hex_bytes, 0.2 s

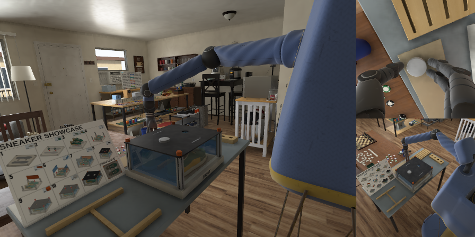R -192 443 1218, 0 100 -1, 47 -1 -88, 57, tips 0 -40 176, 15 39 178, -15 39 178. Base. Camera 476, -1 23 97, 100 4 0

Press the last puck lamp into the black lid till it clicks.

7FF8067FC8008008009F6800800800800800800800800800800800800
